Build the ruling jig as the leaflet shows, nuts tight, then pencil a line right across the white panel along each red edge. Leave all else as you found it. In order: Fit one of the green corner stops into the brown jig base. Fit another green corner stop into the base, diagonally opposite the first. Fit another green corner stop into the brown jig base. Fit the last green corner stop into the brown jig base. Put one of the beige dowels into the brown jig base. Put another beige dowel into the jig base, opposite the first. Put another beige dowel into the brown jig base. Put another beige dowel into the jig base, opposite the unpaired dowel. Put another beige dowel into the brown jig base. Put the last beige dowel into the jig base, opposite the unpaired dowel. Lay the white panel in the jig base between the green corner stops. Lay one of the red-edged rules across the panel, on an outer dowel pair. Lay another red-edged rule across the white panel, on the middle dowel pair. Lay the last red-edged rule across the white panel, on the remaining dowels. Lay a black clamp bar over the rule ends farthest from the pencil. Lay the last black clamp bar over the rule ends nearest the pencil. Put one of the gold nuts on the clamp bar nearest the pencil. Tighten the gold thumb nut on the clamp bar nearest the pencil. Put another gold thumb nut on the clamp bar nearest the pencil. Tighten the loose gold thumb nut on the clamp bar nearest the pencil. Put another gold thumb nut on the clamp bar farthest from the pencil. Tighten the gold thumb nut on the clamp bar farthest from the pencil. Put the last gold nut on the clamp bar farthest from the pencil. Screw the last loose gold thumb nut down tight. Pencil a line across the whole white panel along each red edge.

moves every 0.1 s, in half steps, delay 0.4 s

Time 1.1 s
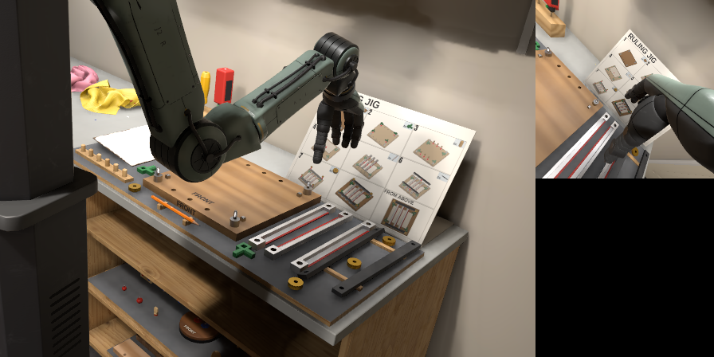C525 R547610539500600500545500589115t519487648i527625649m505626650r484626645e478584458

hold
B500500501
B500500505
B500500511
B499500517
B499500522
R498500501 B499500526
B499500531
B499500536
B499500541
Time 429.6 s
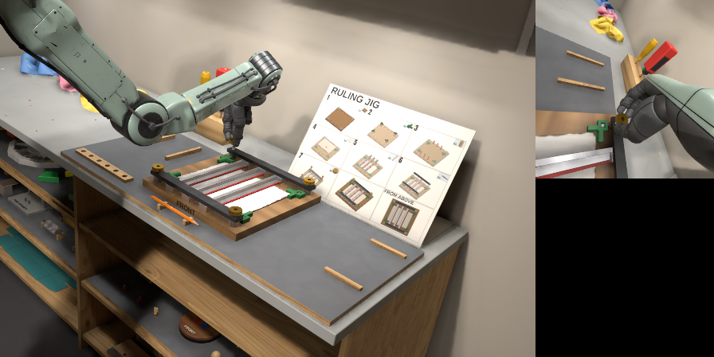C525 R492637611499600501469498595021t520534648i531573650m508575650r486552568e443601529

hold
R498500501i498492498
R496500499
R499500498
R501500496
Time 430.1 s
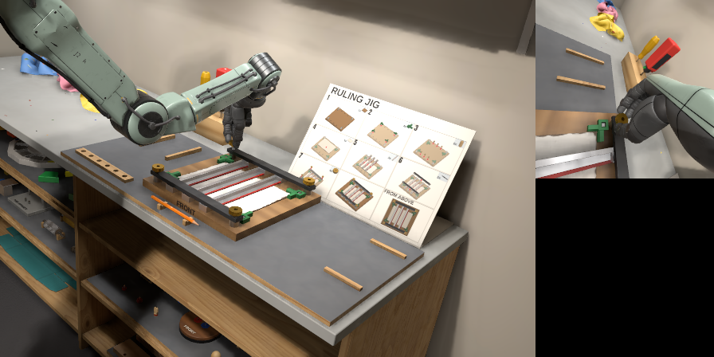C525 R492639611500600500469500595021t520534648i531573650m508575650r486552568e443601530

R502500499
R502504500
R500506500
hold
R500502500
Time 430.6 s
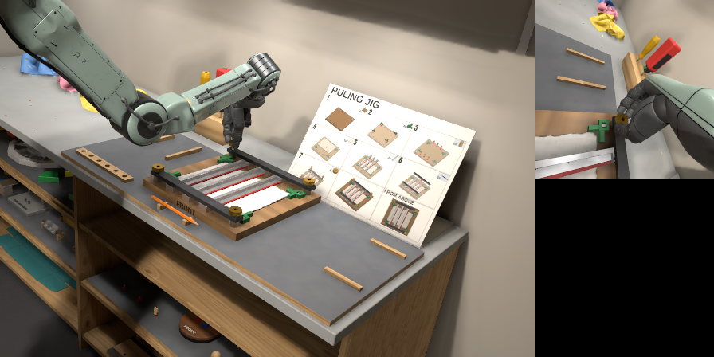C525 R492639611500600500469499595021t520534648i531573650m508575650r486552568e443601529

hold
hold
R500502500498514500500
R500502500498532500500
R500502500500554500500
R500502500500568500500
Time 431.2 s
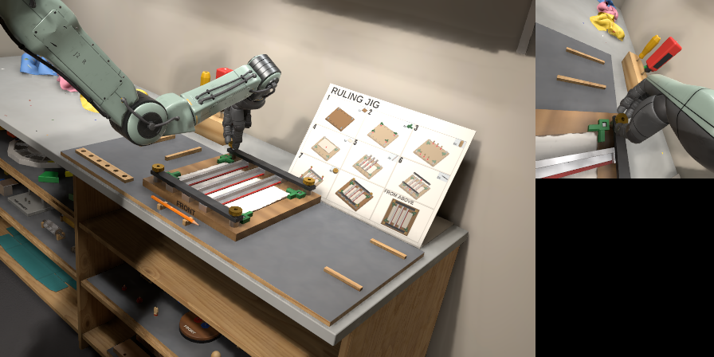C525 R492640611500600501469499595021t520534648i531573650m508575650r486552568e443601529

R500502500500574500500
R500502500500574500500
R500502500500572500500
R500502500499572498500
R500502500499572498500
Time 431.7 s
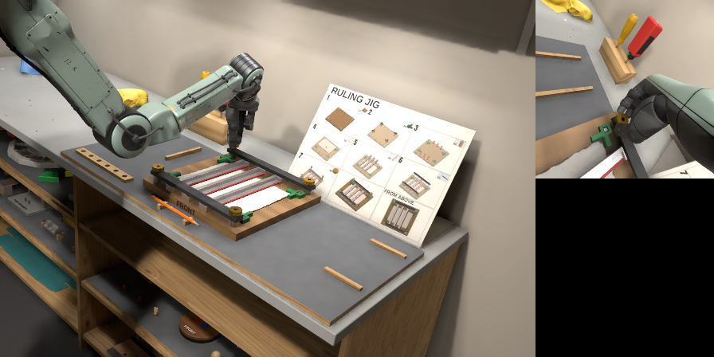C525 R492640611499600500512500599021t519534648i531573650m508575650r486552568e435607525

R500502500498572500500
R500502498498572500500
R500502498498572500500
R500502500498574500500
R500502500498576500500
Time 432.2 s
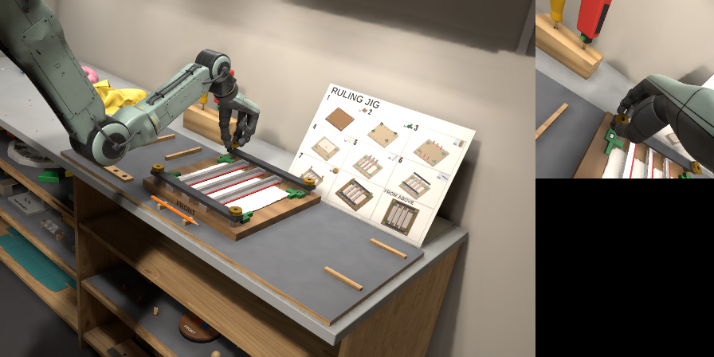C525 R492640612499600501572500569021t519534648i531573650m508575650r486552568e424613524

R500502498498578500500
R500502498498580500500
R500502498498580500500
R500500500498578500500
R500500500498574500500
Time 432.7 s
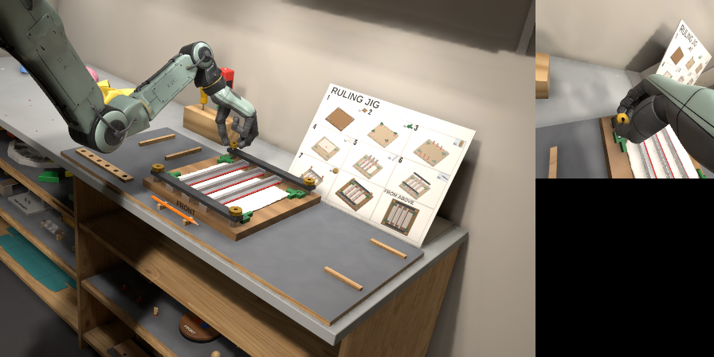C525 R493640612499600501600501507021t519534648i531573650m508575649r486552568e421610533

R500500500498568501500
R500500498498546501500
R500500498500520500500
hold
hold
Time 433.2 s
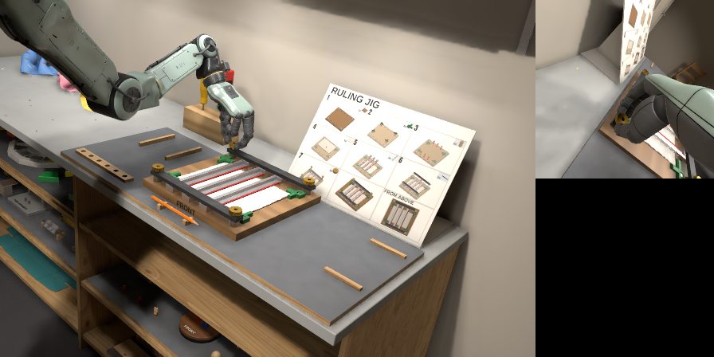C525 R493640611501600501578500438021t520534648i531573650m508575649r486552568e425596550

R498502501501492502500t500509498i499495498m500497499
R496504501501484502500t500502500i500499500m500499500
R496502501501470502500t500499500i500501500m500501500
R496500501500454502500
R498498501500438500500t499499500m500501500
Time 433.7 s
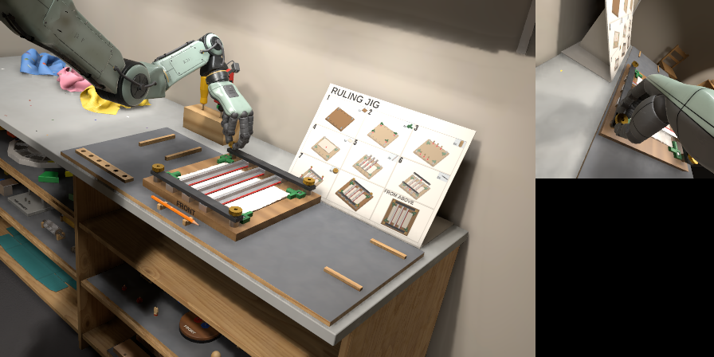C525 R493640611501600500568500427021t520534648i531573650m508574649r486552568e428590555

R498498501502426500500t499499500i500500499m500501500
R498498501502420500500t499496500i499502499m500504500
R500498500500420500500t500497500m500504500
R500498500502422499500t500499500
R500500500502422499500t500501500
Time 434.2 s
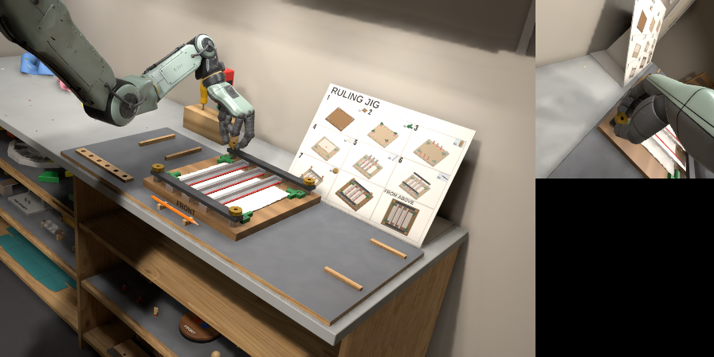C525 R492640611499600500592501460025t520532648i531577651m508576650r486552568e424599547

R500500498502424500500t500502500m500499500
R500498498502428500500i500499500
R500498498502428500500
R500498498502428500500
R502498500502428500500
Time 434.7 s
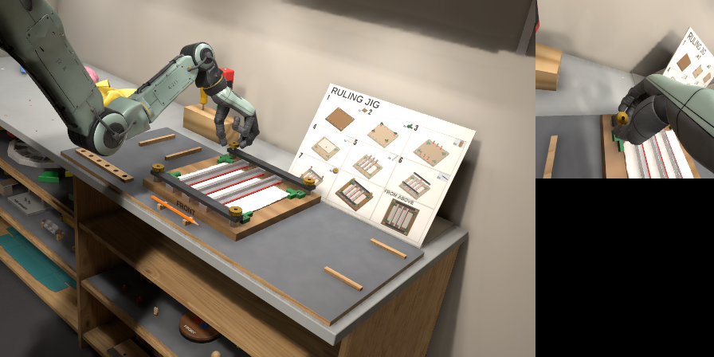C525 R492640611499600499597502526031t520530648i530579650m508580650r486552568e421611531

R502498500502428500500i500498500
R502498499502428500500
R502498499502426500500i500499500
R502498499501426502500
R502498499501424502500
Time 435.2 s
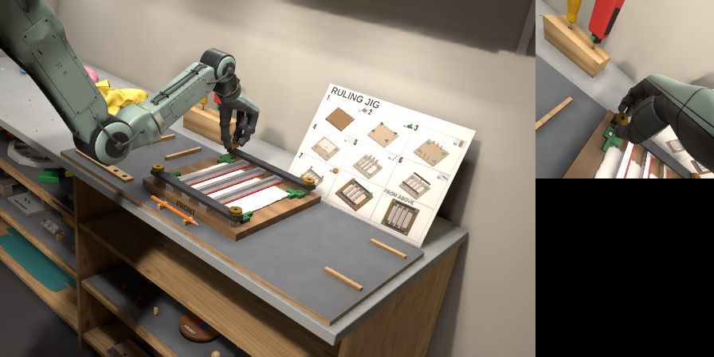C525 R492640611499600498553502585029t520531648i530579650m508579650r486552568e426612524

R502500499501422502500
R502502500500422500500
R502502500500424500500
R500502500500430502500
R502500500500452502500
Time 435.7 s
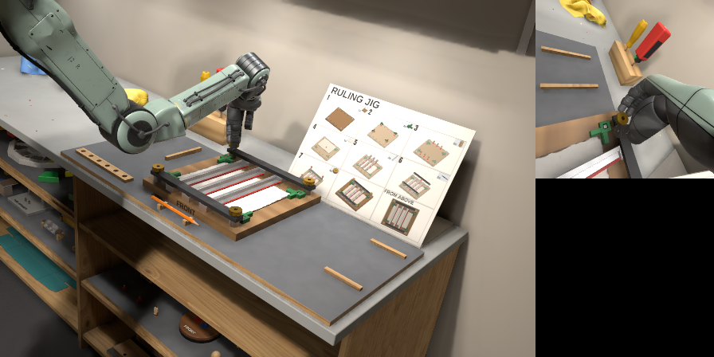C525 R492640611500600499485501599028t520531648i530578650m508579650r486552568e438605527

R500498500500478500500
hold
hold
R500498500500502502500i501498499r500499503
R502500500500504500500t500504500i500497500m500496500r500496512
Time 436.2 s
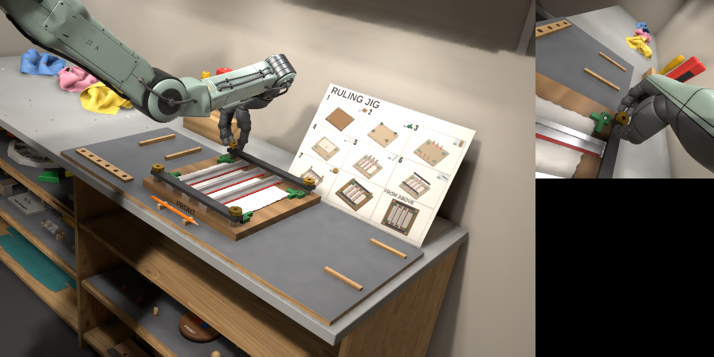C525 R493641611500600499434501575028t520531648i530578650m508579650r486552568e451590537

R502500500500508500500t500505500
R500500500500512500500i499500500m500496500
R500500500500518500500t500501499i500498499m500499499
R500502500500532500500t501506498i500495498m500497498r500501498
R500502500500546500500t501511497i499493498m500495497r500500496
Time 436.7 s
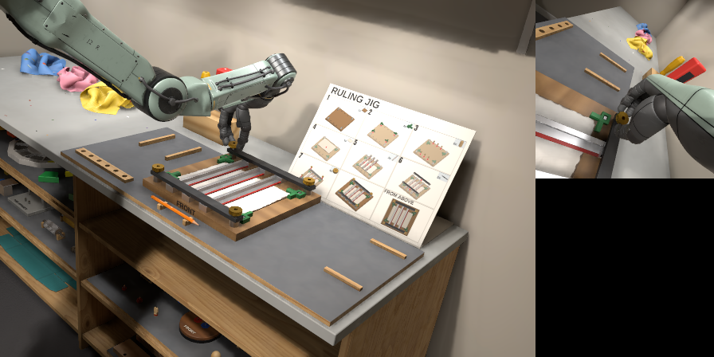C525 R493641611501600499434501575025t520533649i531577650m508578650r486549575e451589537

R500500498500560498500t502512497i499493498m500494498
R498500500500572498500r500500497
R498500500500578500500t502510498r500500497
R498500500500578500500r500500497
R498500500500576498500r500501497
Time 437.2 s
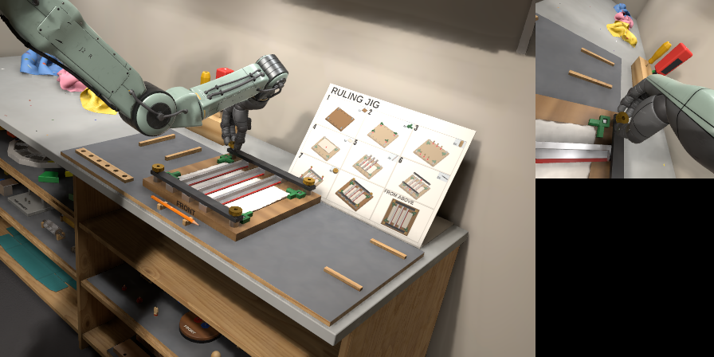C525 R492641611500600498459501591022t519535648i531576650m508576649r486548577e446596532

R498500500500574498500r500501497
R498500500500572500500
R498500500500570500500r500501497
R498500501499570498500
R498500501499570498500
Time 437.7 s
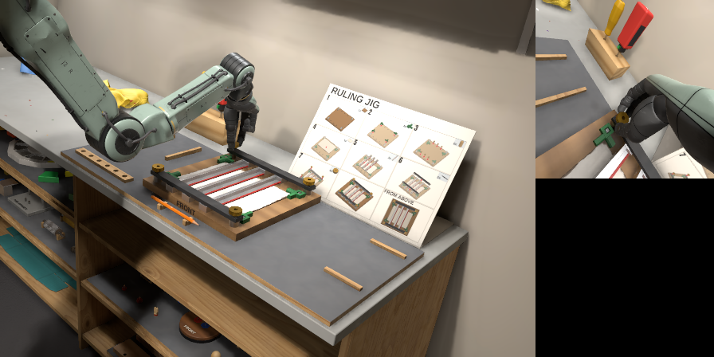C525 R492641611499600499530501595021t519536648i531575650m508576649r486549572e432610524

R498500501498570500500r500502498
R498500501498572500500
R500500502498572500500
R498500501498574500500
R498500501498576500500
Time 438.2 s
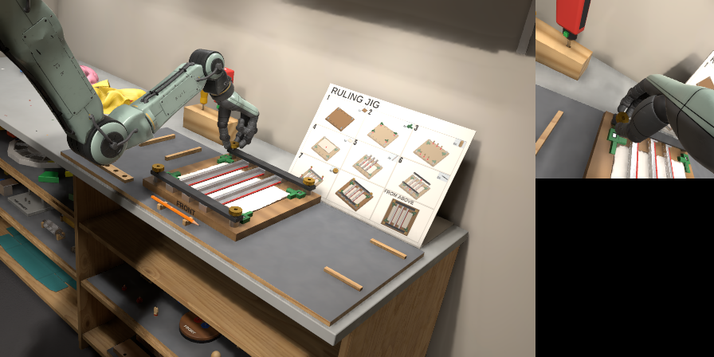C525 R492641611499600500579501561021t519536648i531575650m508576649r486550569e422613525

R500500502498578501500
R500500502498580501500
R500500502496580501500
R500500502496576501500t503511497
R500500502498566501500
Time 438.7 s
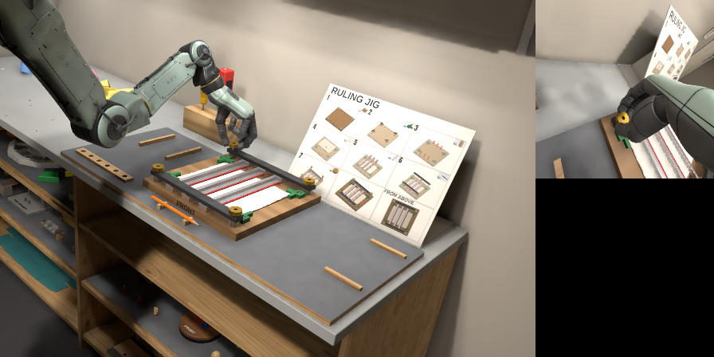C525 R492641611499600502599501488021t519536648i531575650m508576649r486552567e421608536

R498498501498538501500
R498498500498512501500
hold
hold
R500500502500494500500t501505499i499497499m500497499
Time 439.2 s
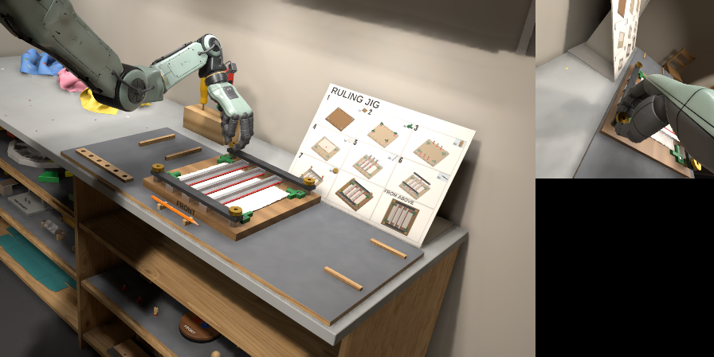C525 R492641612500600502570501429021t519536648i531575650m508576649r486552567e427592553

R500500502500486500500t499500500i500499500m500499500
R498498500500470500500t500499500i500501500m500501500
R500496500500454500500
R500496502500440500500t500499500i500501500m500501500
R498496500500428500500t500499500m500501500
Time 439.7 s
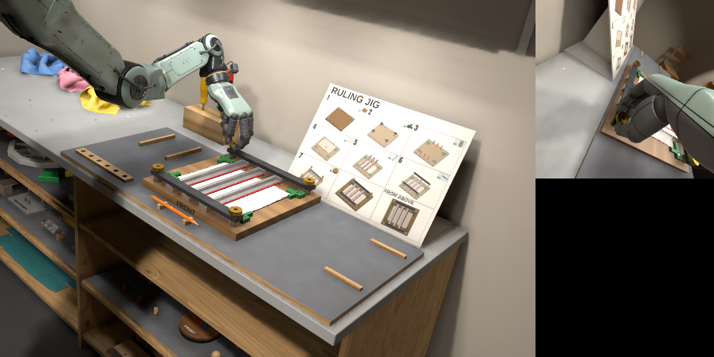C525 R492641612500600501571501429022t520535648i531576650m508576649r486552567e428591554

R499498498500422500500t500497500i500502500m500502500
R500500498500422500500t500498500m500502499
R500502498502424500500t500499500
R500502498502426500500i500501500m500501500r500499502
R500500498502426500500i500501500r500498506
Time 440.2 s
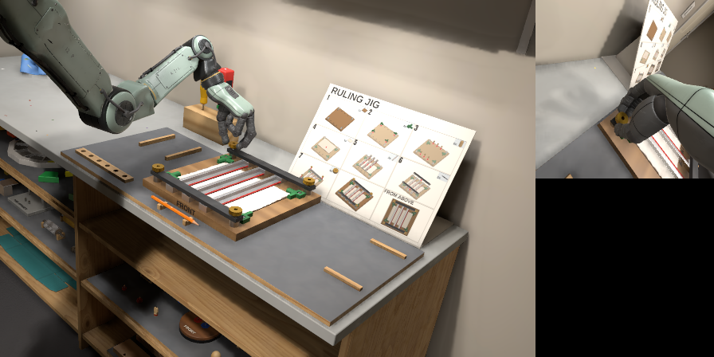C525 R492640612499600500597501475026t520533648i531578650m508579650r486552567e422602543

R500500498502428500500
R500502498502430500500i500501500r500499506
R500502498500430502500t500499500r500499506
R502502499500428502500r500499506
R502500500501428502500r500499504
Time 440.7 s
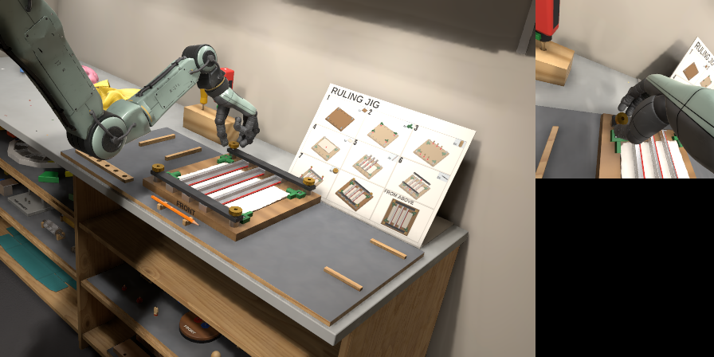C525 R492640611499600500589501546030t520532648i531580650m508581650r486550571e421612529

R502502499501428502500
R502502499501428502500
R500500500500426502500
R500500500500426502500
R502502499499424504500
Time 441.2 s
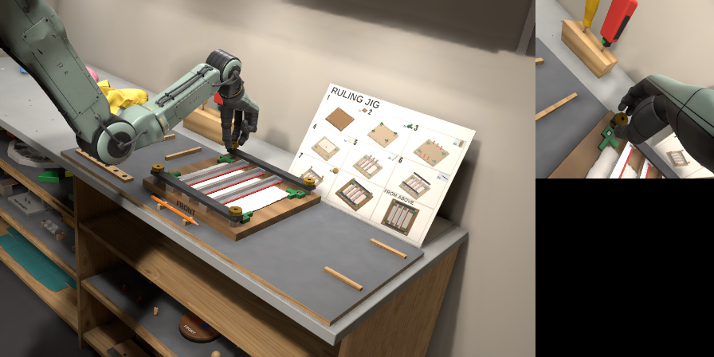C525 R492640611500600499540501591031t520531648i531581650m508581650r486549579e427612524

R502504499499422504500
R502502499500424502500
R500502500500430502500
R498500500500452502500
R498498500500480502500
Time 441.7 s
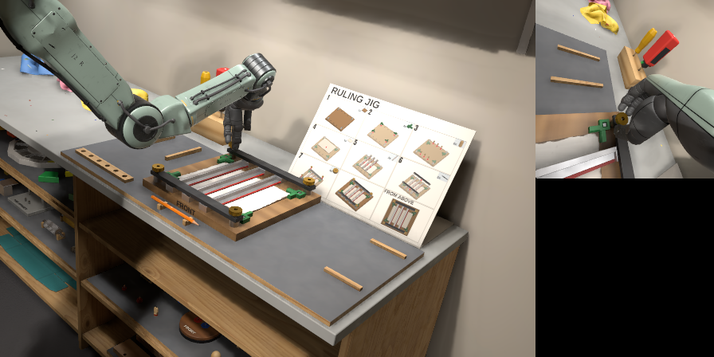C525 R492640611501600499471501596031t520531648i531581650m508581650r486549579e441603528

hold
hold
Ri499499500
R500502500498502500500t500503500i499496500m500497500
R502502500498506500500t500504500i500495500m500495500
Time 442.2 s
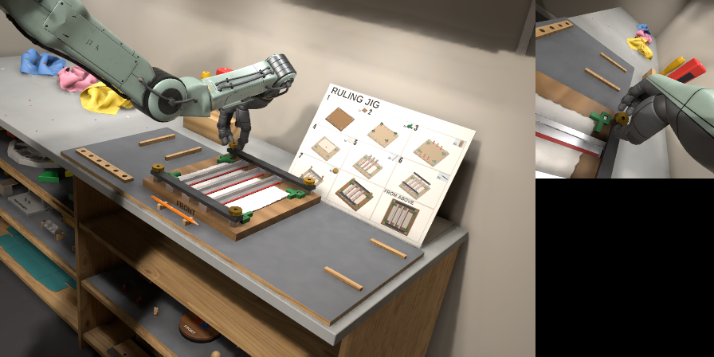C525 R492641611501600500433501574031t520531648i531581650m508581650r486549579e451589537

R500500500500512500500i500495500
R500500500500518500500t500503500i500499500m500496500
R500500498500532500500t500501500i500498500m500499500
R500500498500546500500t501506499i499496499m500497499r500500498
R500500500500562500500t501511497i499493498m500495497r500500496
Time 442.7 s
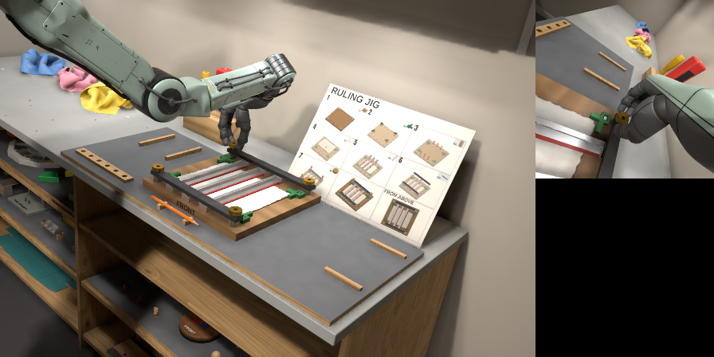C525 R493641611501600499435501576025t520534648i531577650m508578650r486549579e451589537

R500502500500572500500t501512497m499494497
R498500500500576498500t501512497i499492498m499493498r500500496
R498500500500576498500r500500497
R500500500500576500500r500500497
R500500500500574500500t502512497r500501497
